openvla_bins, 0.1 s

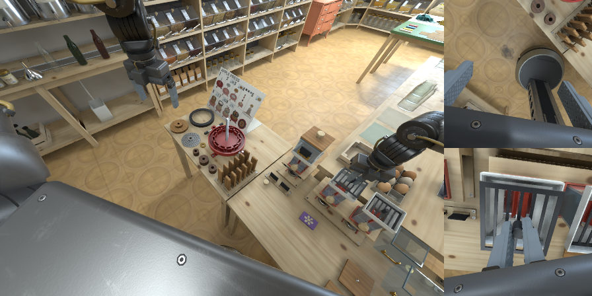R 514 125 638, 0 60 80, 86 41 -31, 13. L -204 -156 525, 0 61 80, 95 26 -20, 110. Base. Camera 833, 0 -60 -80

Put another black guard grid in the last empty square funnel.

128 128 128 128 128 128 19 128 128 128 128 128 128 255 128 128 128
